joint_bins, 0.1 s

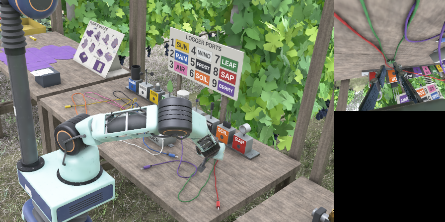R joints 71 62 53 114 59 5 44, 600 -98 51, 67 41 -62, -52 85 0, 27. Torso joints 367. Base. Camera -454 -942 922, 60 66 -45, 75 -65 5

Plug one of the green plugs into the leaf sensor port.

125 139 142 128 127 100 134 51 128 128 128 128
